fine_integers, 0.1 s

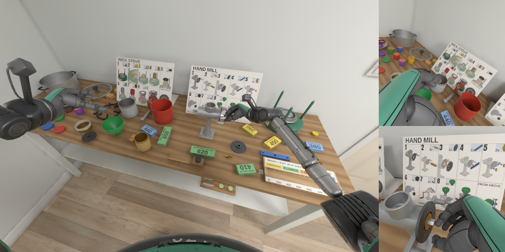R 613 -186 161, 17 62 -76, 96 -27 0, 14, tips 15 32 124, 21 61 125, 4 62 125, -13 62 122, -27 65 109. L 468 301 367, 58 -58 -57, -71 -70 -1, 96, tips 15 12 123, 21 -106 124, 4 -106 125, -13 -107 122, -28 -104 102. Base. Head 0 46. Camera 81 -1 649, 70 0 -72, 0 -100 0
61261,-18636,16131,-20776,-15805,-7640,1440,1517,3200,12436,2104,6084,12533,420,6198,12513,-1263,6207,12167,-2738,6465,10942,46832,30082,36692,23180,-9714,12131,9600,1507,1198,12309,2111,-10567,12423,398,-10621,12529,-1256,-10690,12154,-2812,-10440,10220,0,0,0,-23,7982

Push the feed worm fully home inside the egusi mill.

61282,-18328,16149,-20715,-15829,-7652,1614,1526,3214,12478,2160,6392,12618,419,6144,12527,-1265,6200,12169,-2731,6510,10917,46847,30163,36662,23176,-9708,12131,9600,1504,1196,12309,2112,-10563,12425,398,-10616,12531,-1257,-10692,12153,-2813,-10437,10222,-4,-22,1,-25,7979
